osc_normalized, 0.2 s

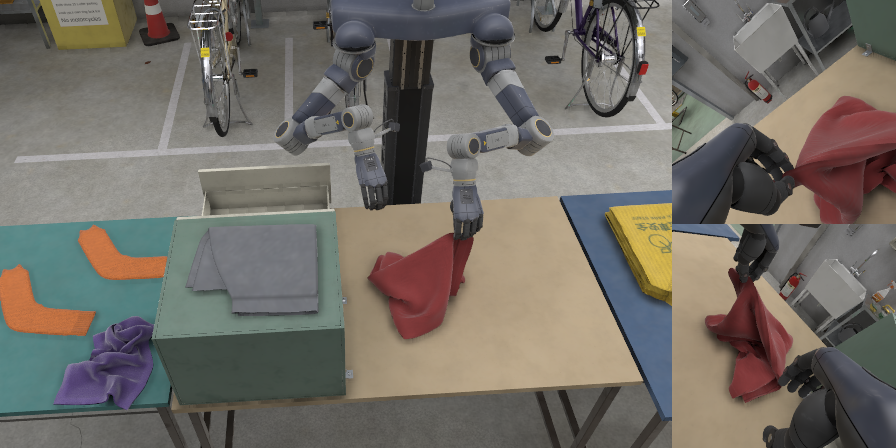R 462 -178 1009, -1 1 -100, 96 26 -1, 49, tips 15 15 124, 21 79 126, 4 79 126, -13 79 121, -27 82 109. L 604 29 994, 0 0 -100, -100 0 0, 0, tips 15 -44 122, 20 -60 125, 4 -57 124, -12 -55 122, -28 -57 110. Base. Camera 1723 -347 2181, -70 3 -71, 6 100 -2

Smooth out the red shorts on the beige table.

[0.000, 0.000, 0.000, 0.000, 0.000, 0.000, -0.03, 0.000, 0.000, 0.000, 0.000, 0.000, 0.000, 0.000, 0.000, 0.000, 0.000, 0.000, 0.000, 0.000, 0.000, 0.000, -0.025, 0.041, 0.133, 0.000, 0.000, 0.000, 1.00, 0.000, 0.000, 0.000, 0.000, 0.000, 0.000, 0.000, 0.000, 0.000, 0.000, 0.000, 0.000, 0.000, 0.000, 0.000, 0.000, 0.000, 0.000]
